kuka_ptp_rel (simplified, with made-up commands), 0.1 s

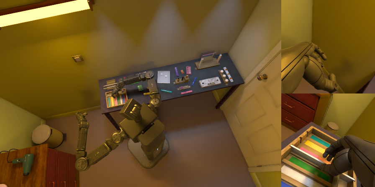R joints 83 39 -98 95 106 -41 -9, 506 -38 45, -22 18 -96, 51 86 4, 14, tips 12 26 104, 20 53 105, 5 52 105, -8 34 55, -18 33 50. L joints 100 91 -95 132 52 -48 114, 501 303 222, 49 -59 -64, -77 -64 0, 24, tips 13 -14 91, 13 -65 92, 5 -36 62, -8 -34 55, -18 -33 50. Torso joints 624. Base. Camera -323 172 1586, 39 -25 -89, -66 -74 -8

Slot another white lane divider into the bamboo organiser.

R: PTP_REL {A1 1.14, A2 0.10, A3 -0.92, A4 -0.17, A5 -2.30, A6 1.15, A7 5.82}
L: GRIP(24.1)
